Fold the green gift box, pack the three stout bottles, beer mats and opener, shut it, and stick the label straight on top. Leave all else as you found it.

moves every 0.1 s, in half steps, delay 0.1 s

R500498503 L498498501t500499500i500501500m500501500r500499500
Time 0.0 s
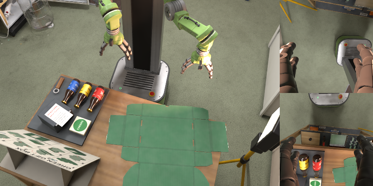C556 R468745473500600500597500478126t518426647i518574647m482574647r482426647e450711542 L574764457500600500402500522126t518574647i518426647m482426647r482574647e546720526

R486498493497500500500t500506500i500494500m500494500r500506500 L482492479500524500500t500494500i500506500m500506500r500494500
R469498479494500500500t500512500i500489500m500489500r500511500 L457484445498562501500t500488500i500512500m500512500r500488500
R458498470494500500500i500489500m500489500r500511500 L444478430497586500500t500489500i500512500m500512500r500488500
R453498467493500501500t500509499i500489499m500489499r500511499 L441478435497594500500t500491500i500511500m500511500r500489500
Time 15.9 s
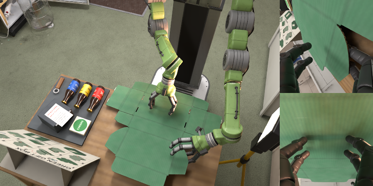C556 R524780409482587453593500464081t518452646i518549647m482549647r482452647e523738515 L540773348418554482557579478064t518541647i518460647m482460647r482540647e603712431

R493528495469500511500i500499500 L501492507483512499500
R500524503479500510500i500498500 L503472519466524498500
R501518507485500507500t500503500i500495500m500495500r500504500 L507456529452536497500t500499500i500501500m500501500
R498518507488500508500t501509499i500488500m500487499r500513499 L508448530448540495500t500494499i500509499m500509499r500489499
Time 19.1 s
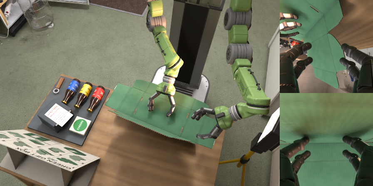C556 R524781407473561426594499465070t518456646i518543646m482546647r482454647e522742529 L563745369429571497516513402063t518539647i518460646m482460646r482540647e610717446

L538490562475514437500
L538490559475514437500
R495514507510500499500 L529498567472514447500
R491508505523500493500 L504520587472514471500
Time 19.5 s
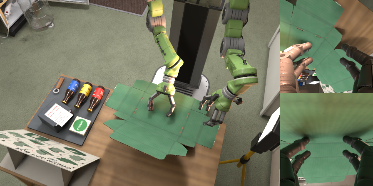C556 R524781407473561426594499465070t518457646i518543646m482546647r482454647e522742528 L572743381466593486506487401063t518540647i518460646m482460646r482540647e605720458

R487504503535500488500 L484538604472516492500
R484502503539500487500 L478544612470516502500
R480500504539500487500 L478544612469516504500
R476502505541500486500 L478544612469516504500
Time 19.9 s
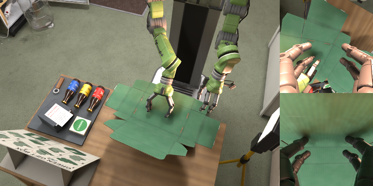C556 R521781407479579443594500465079t519454646i518549646m482546647r482454647e523739517 L570751404474590465493462408063t518540647i518460646m482460646r482540647e610736491

R473504505538500486500t500499500i500499501m500502500r500499500 L478544612469516504500
R471506504538500486500t500498500r500498500 L478544612469514504500
R474510501539500487500i500498501 L477548605469512504500
R480514501539500487500e487460427 L471560589469510498500e576482551
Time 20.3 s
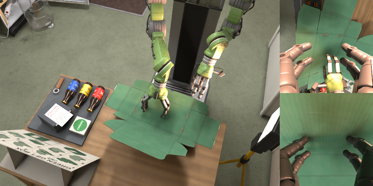C556 R515782409489594468594499465083t519453646i518552646m482547647r482453647e521734503 L565760427469579447485441421063t518540647i518460646m482460646r482540647e631737520

R484520500539500487500i500494501 L460574572468506494500e610490471
R487528498539500487500i500492501 L448586556467500489500
R490532498533500490500t500498501i500491501 L450576541471498491500
Rt500497501i500490501 L469542519485500495500
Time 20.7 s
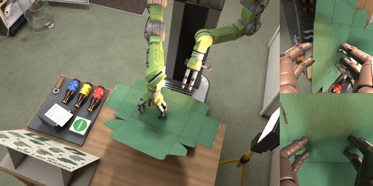C556 R514784408499600496594499465084t519453646i518553646m482548647r482452647e518724486 L557776441472567431478426437064t518540647i518460646m482460646r482540647e646737508

Ri500489501
R494526508501500502500i500489500
Rt499498500i500488500r500500501
Ri500488500 L497500497500500500500
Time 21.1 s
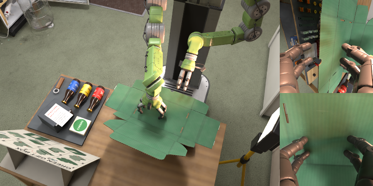C556 R514784408500600499594500465082t519453647i518551646m482548646r482452646e518723485 L554779442473564428477423440064t518540647i518460646m482460646r482540647e645738506

Ri500490500
Rt500498500i500491501
hold
Rt500498500i500493501m500499501r500499502
hold
L494500500
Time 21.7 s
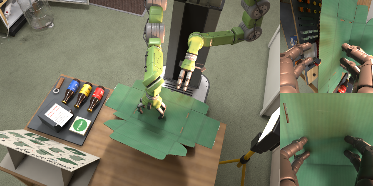C556 R513784408500600499594500465079t518451647i518547646m482549646r482453646e518723485 L554779442473564428477423440064t518540647i518460646m482460646r482540647e645738506

Rt500501500i500494501
Rm500498500
Rr500498501
L497504497
Rr500497501 L491522487500506500500
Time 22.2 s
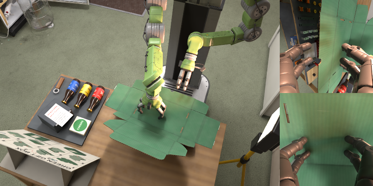C556 R513784408500600499594500465080t518451647i518547646m482549647r482453647e518723485 L554779442473564428477423440064t518540647i518460646m482460646r482540647e645738506

Ri500495502m500497501 L482544473500514500500
L477538459500512500500
L474514449502506499500
Rr500497501 L474468449512500495500
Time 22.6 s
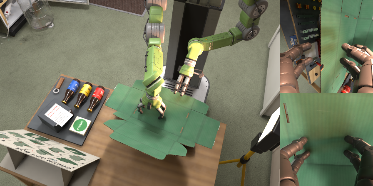C556 R513784408500600499594499465079t518451647i518546647m482548647r482453647e518723485 L551785435468564430473423442063t518540647i518460646m482460646r482540647e639740510

Ri500496501m500497500 L478422456522500489500t500502500i500498500m500498500r500501500
L480418462526500488500i500497500m500497500r500502500
R495528507i500497501r500496501 L475436459526500488500
Rm500498499 L474456451524500487500t500504500i500500501m500500501r500505500
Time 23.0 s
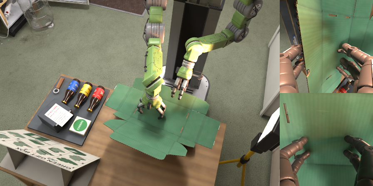C556 R513784408500600499594499465079t518451647i518546647m482547647r482453647e518723485 L547773427473576441468435431072t518541647i518453646m482453646r482541647e623742505

L471466446524500487500i500503500m500503500r500504500
Ri500498501m500500499 L469478443521500490500t500506500i500501500m500501500r500506500
Rm500502500 L466490437518500493500t500504500i500503500m500504500r500504500
L467504438515500493500t500505500i500501500m500501500r500506500
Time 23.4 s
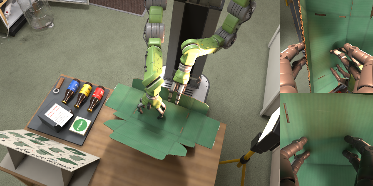C556 R513784408500600499594499465079t518451647i518547647m482545646r482453647e518723485 L542768418478586453464448422080t518545647i518449646m482449646r482545647e609742495

Ri500499500r500495501 L470514441513498494500t500503500i500503501m500503501r500503500
Rm500501500 L474522449512498495500t500505500i500499501m500499501r500506500
L478528456507500496500t500502500i500502501m500502501r500502500
Ri500499501 L480530465506500498500t500506500i500498501m500499501r500506500
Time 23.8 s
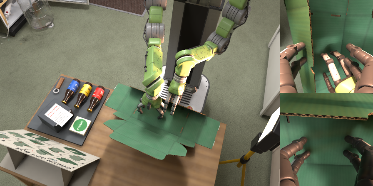C556 R513784408500600499594500465080t518451647i518547646m482547646r482453646e518723485 L537770406482591463462459417088t518550647i518446646m482446646r482550647e598738482

Rr500494501 L484530472503498497500t500502500i500502501m500502501r500502500
L491518487498498501500t500506500i500501502m500501502r500506500
Ri500499501r500493501 L500504503493498504500t500502500i500507502m500507502r500502500
Ri500500501 L506488513488498505500t500506500i500503502m500503502r500507500
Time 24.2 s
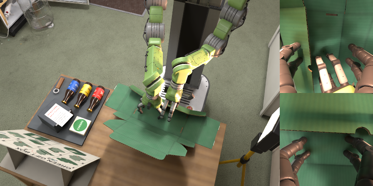C556 R513784408500600499594500465080t518451647i518547646m482547646r482453647e518723485 L535772402485593468460464416101t518555647i518438645m482438645r482555647e593736476

L507478520488500505500t500502500i500505502m500505502r500503500
L510488526500500500500t500507500i500498502m500498502r500508500
Rr500492501 L513506534515498493500t500511500i500492501m500492501r500511500
L515520535525498489500t500511501i500485500m500485500r500514500
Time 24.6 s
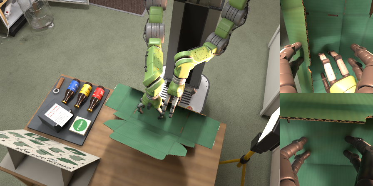C556 R513784408500600499594500465080t518451647i518547646m482548646r482453647e518723485 L537768407484593466461462416107t518562647i518438648m482438648r482562647e596737480

Ri500501502 L513528531528500486500t500509500i500486498m500486498
L510536521528500486500t500505500i500493499m500494499
Rr500491501 L505540512528500486500t500503499i500500499m500501499
Rm500502500 L502558511529500485500i500503500r500494502
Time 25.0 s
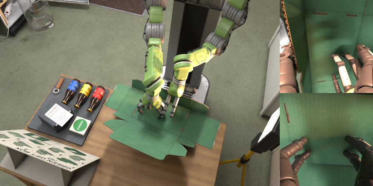C556 R513784408500600499594500465080t518451647i518548647m482547647r482454647e518723485 L540774413492598484459482411126t518573647i518423646m482424647r482582644e594734476

Rr500490500 L501572513528502486500m500502500r500489505
Ri500501501 L499564511518502490500r500491503
Rr500490500 L502546509r500496501
Rm500501500 L502532509
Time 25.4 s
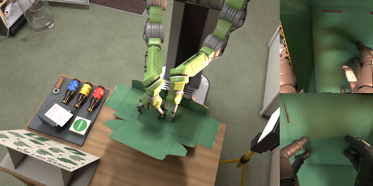C556 R513784408500600499594499465080t518451647i518547647m482548647r482453647e518723485 L541785415499600499459499409126t518574646i518426646m482425646r482574646e591734473

Ri500502500m500499500
Rr500489500 Lt500498501
Rm500499500 Lt500497502r500494503
R497526505t500499500i500504500m500501500r500487500
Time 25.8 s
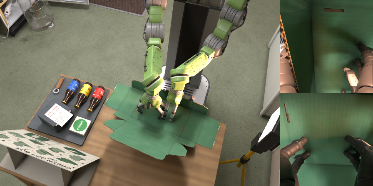C556 R513784408500600498594499465080t518451647i518547647m482548647r482453647e517723485 L541786415497600496459496409126t518576645i518426646m482426647r482576645e592735474

R495504507i500505500m500502500r500486500 Lt500496502r500493503
R489476509503502500500t500502500i500501500m500498500r500494500 Lr500493504
R461448504491508502500t500506500i500496500m500495500r500508500 Lt500495502
R428436502478514508500i500492500m500495500r500511500 Lr500493503
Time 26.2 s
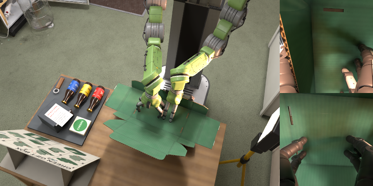C556 R512782410500600500594499465083t518451647i518550647m482549647r482443647e517723486 L541786415497600495459495409126t519575646i518426646m482426647r482575646e593735475

R410442504474518510500i500496500m500495500r500511500
R405448503474518510500t500501500i500496500m500496500r500504500
R399462500479512510500t500499500i500496500r500505500 Lt500495502
R395478496485508510500t501500500 Lr500493503
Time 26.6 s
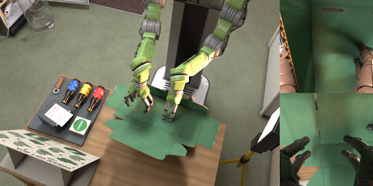C556 R492768410493598480588497453071t518457647i518544647m482543647r482456647e511725495 L541786415497600495459494409126t519575646i518426646m482426647r482575646e593735475

R393488493491506511500t500501500i500498500m500497500
R393490493491506511500t500512499i500486498m500484498r500515498
R399494490491504511500t500503500i500499500m500499500r500501500 Lr500492503
R406500484491504511500i500502500m500503500 Lt499495502
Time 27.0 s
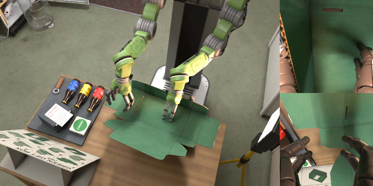C556 R468765408486595473586499450058t518462646i518536646m482534646r482464646e504725494 L541786415497600495459494409126t519575646i518426646m482426647r482575647e593735475

R426518461492504507500
R453540440 Li500500501
R478560447t500499500i500501500
R498572473 Lt499494502
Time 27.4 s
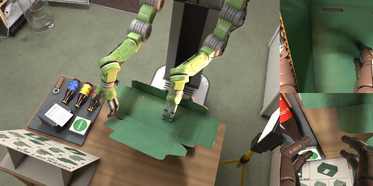C556 R455769400482594470585500448065t519460647i518541647m482540646r482459647e499722487 L541786415497600495459494409126t519575647i518426647m482426647r482574647e593735475

R512544505
R523500530t500502500i500498500m500498500r500502500 Lr500493502
R532476543500496497500t500504499i500494499m500494499r500506499 Li500501500r500493502
R538474549503490492500t500512499i500484498m500483498r500517498
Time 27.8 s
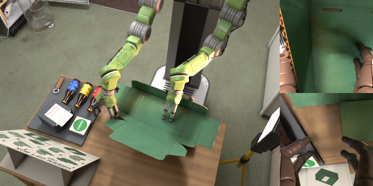C556 R456776399481593469585500448065t519459647i518541647m482541646r482459647e500724488 L541786415497600495459494409126t519574647i518426647m482426647r482574647e593735475

R546482553507490486500t500522495i500470492m500469492r500531492
R553492555512492484500t500528492i500461487m500462487r500538487 Li500500499
R565496541512494484500t500497501i500506502m500506502r500494502
R577494521512496487500t500486504i500523507m500520506r500480506
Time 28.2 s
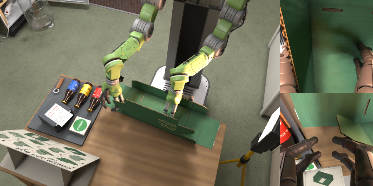C556 R466772412492596473588494453007t519485641i518508638m482508638r482492638e504727497 L541786415498600495459494409126t519574647i518427647m482426647r482574646e593735475

R580492494509498492500i500535509
R577486476i500526503 Li500499500
R555476511504496502500i500517500
R529468567507492508500i500510500
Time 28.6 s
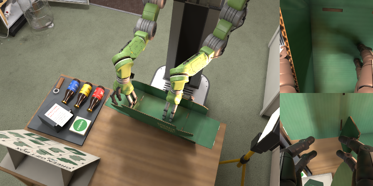C556 R482769411497597478588492454057t519467646i518540648m482532646r482468647e509727497 L541786415498600495459494409126t519574647i518426646m482426647r482574646e593735475

R516470603507498515500i500503500 Lr500493503
R512478611509512519500i500492500e535504586 Le492498488
R509484611510520521500i500488499
R510486608511522522500i500489499 Lt499494502
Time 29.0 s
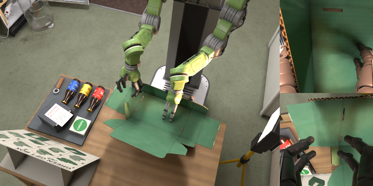C556 R485763433485597482587505451060t519467646i518542647m482533646r482467647e516728516 L541786415498600495459494409126t519575646i518426646m482426647r482575646e593735475

R521492606509516516500i500493499
R534504603507508508500i500497500
R535532586505504503500 Lr500492503
R528562563
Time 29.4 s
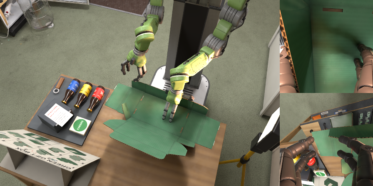C556 R490762456474596488581515443051t519467646i518534646m482533646r482467647e521730536 L541786415497600495459494409126t518575646i518426646m482426647r482575646e593735475

R513582531 Lt499493502
R500586503 Lr500491503
R479558473497496497500
R462522451495490491500 Lt499493503m500500501
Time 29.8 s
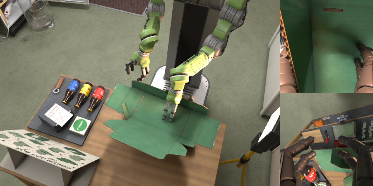C556 R493777461474596489581516443051t519467646i518533647m482533646r482467647e522734542 L541786415497600495459494409126t518575646i518426646m482426647r482575646e592735475

R460500436498486483500 Lr500491504
R468492427502482475500 Lt499493503
R487492424504482468500 Lm500501500
R504492422505484466500
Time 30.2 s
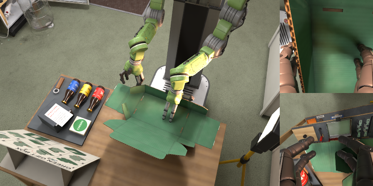C556 R486779449487598487587505451051t519467646i518533647m482533646r482467647e519735528 L541786415497600495459494409126t518574646i518426646m482426647r482575647e593735475

R517494425508490469500 Lt499493503m500500499r500490503
R525496428509496477500m500501501
R542498442508500485500
R561500460505500493500
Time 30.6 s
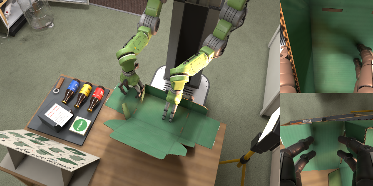C556 R490778433510599492590488458049t519467646i518532647m482533646r482467647e511730508 L541786415497600495459494409126t518574647i518426646m482426647r482574647e593735475

R566500485 Lr500492503
R561500503m500500499 Lt499494502
R546500513
R526502517
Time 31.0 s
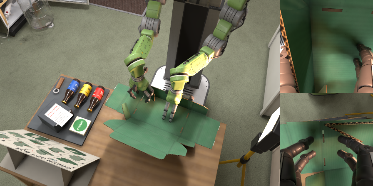C556 R503778428512599495590487458050t519467646i518532647m482533647r482467647e513730505 L541786415497600494459494409126t518574647i518426646m482426646r482574647e593735475

R487500509i500502500
R446498496
R427498508498500501500i500501500
R428496530
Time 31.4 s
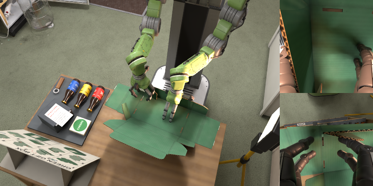C556 R501778430513599494590486458051t519467646i518534647m482533646r482467647e513730506 L541786415497600495459494409126t518574647i518426646m482426646r482574647e593735475

R453496531498500501500 Lt499494502
R481496514i500499500
hold
R500500497 Lt499494502m500500501
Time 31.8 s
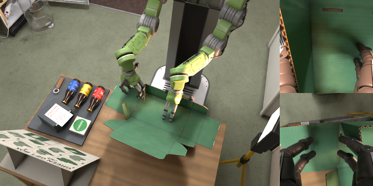C556 R490777435512599493590486458051t519467646i518534647m482533646r482467647e511730509 L541786415498600494459494409126t518574647i518426646m482426646r482574647e593735475

R500502500
R491502529493512514500 Lm500501501
R481500567485524532500
R478498588482532540500
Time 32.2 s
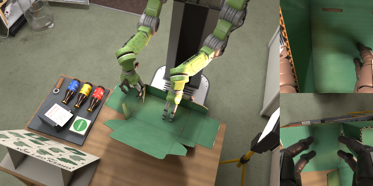C556 R488778439504599489588491453050t519467646i518533647m482533646r482467647e515733519 L541786415497600494459494409126t518573647i518426646m482425647r482574647e593735475

R475500590481534543500 Lm500501500
R477514583480532544500
R479532577479530542500
R481552567476530542500 Lm500500499
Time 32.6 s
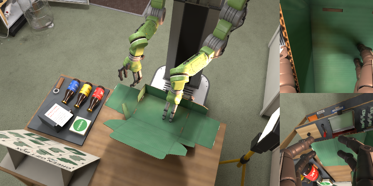C556 R482779457470593477574508434050t519467646i518533647m482533646r482467647e525737546 L541786415497600495459494409126t518574646i518426646m482427647r482574647e593735475

R485570556473528542500 Lt500494502
R489582536475524541500 Lr500491503
R490586516475520538500
R487574488483512526500 Lm500499500
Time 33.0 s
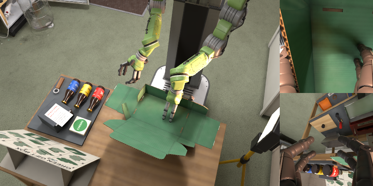C556 R478793467439574471556513418050t519467646i518533647m482533646r482467647e522737561 L541786415497600495459494409126t519575646i518426646m482427646r482575646e592735475

R483554465491504514500 Lt499493502
R479528455
R480506456
R482472476500498497500
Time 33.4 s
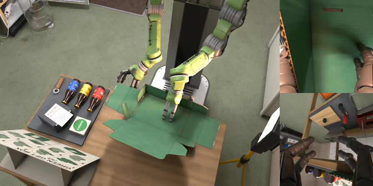C556 R474802460432566468552513415050t519467646i518533647m482533646r482467647e522741553 L541786415497600495459494409126t518574646i518426646m482426646r482574646e593735475

R483440499500498494500t500501500m500499500r500501500
R488422508508496493500 Lr500491503
R494418505516492488500i500498500r500502500 Lt499493503i500501500
R500418497522484483500t500502500i500496500m500497500r500504500
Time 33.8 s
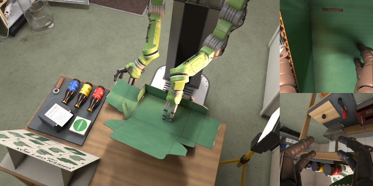C556 R471792459434568468554513417050t519467646i518533647m482532646r482467647e524739554 L541786415497600495459494409126t518574646i518426646m482426646r482574646e593735475

R506420489524476482500t500510498i500485497m500486497r500515497
R514424483520464477500t500521494i500471490m500472491r500529490 Lm500501501
R519430476516452473500t500528490i500462484m500463485r500537484 Li500499500r500490504
R526440469512446471500t500496502i500508503m500508503r500492503
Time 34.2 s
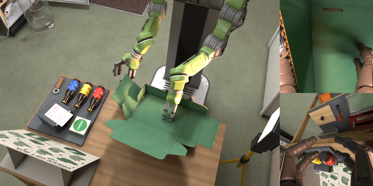C556 R474773458454583468574516434016t519482643i518513642m482513642r482487642e526737548 L541786415498600495459494409126t518574646i518427647m482426647r482574646e592735475

R531450462509446471500t500489505i500517507m500520508r500483507
R533458458509448471500t500485506i500523509m500527509r500481508
R534464454509448471500t500497502i500508503r500493503 Lt500492503
R531472441509460471500i500502501m500510502r500498501
